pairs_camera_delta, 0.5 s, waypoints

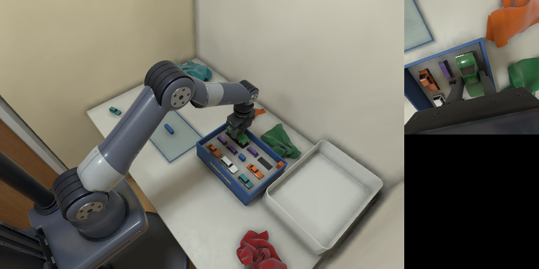R 151 -8 994, 0 61 79, 79 -48 37, 38. Base. Camera 1690, -1 -60 -80

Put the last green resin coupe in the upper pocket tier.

position x=+1 y=+9 z=+10 rotation rx=-0.2 ry=-0.7 rz=-1.5 grip=-10 | base forward=+0 left=+0 turn_left=+0.0
